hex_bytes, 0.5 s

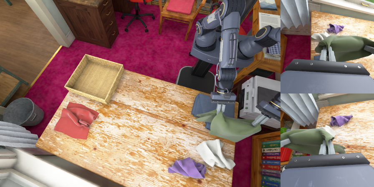R 415 763 214, 3 72 -69, -97 19 15, 5. L 591 763 155, -45 72 -53, -86 -19 47, 5. Base. Camera 1837, -4 91 41, 100 4 0

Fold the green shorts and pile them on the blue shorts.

7E086C93C81292579EFFF7D87C494481D91F854F5E800800800
